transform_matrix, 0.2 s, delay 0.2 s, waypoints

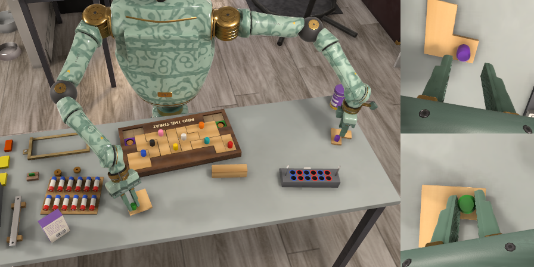R 609 -85 912, 38 30 -88, 63 -78 1, 20. L 262 721 947, 0 1 -100, 99 -16 0, 37. Base. Camera 1363 161 2195, -65 -1 -76, -2 100 1
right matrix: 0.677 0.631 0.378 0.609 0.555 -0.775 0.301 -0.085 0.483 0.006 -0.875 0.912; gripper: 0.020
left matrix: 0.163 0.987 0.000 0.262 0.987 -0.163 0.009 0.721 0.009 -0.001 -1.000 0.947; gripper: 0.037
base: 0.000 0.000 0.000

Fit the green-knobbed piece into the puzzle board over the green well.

right matrix: 0.554 0.774 0.306 0.551 0.680 -0.633 0.370 -0.038 0.480 0.003 -0.877 0.967; gripper: 0.000
left matrix: 0.163 0.987 0.001 0.262 0.987 -0.163 0.009 0.721 0.009 -0.001 -1.000 0.947
